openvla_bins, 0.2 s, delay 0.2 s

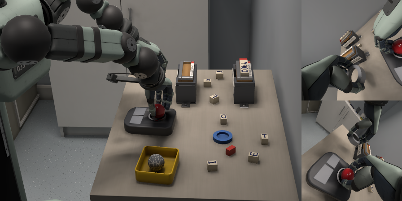R 16 20 1297, 4 87 49, 39 -47 79, 32, tips 13 17 104, 18 61 105, 3 61 105, -10 54 102. L 0 -71 1394, 5 86 50, -96 19 -23, 50, tips 12 -7 104, 18 -69 105, 3 -70 106, -11 -64 102. Base. Camera 716, -6 -87 -50

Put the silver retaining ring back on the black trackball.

128 128 128 128 128 128 54 128 128 128 128 128 128 128 128 128 128 128 128 128 128 128 128 128 128 111 128 128 128 128 128 128 128 128 128 128 128 128 128 128 128
